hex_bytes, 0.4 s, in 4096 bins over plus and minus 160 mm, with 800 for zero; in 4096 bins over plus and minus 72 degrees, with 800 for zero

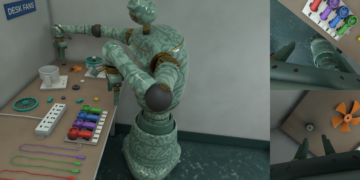R -533 626 1488, 0 100 -1, 80 0 -60, 38. L -67 502 779, 0 100 0, -32 0 95, 110. Base. Camera 707, 3 51 86, 100 -7 0

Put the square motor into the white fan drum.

84E7BF84D8007FC7DDA6E800800800800800800000800800800
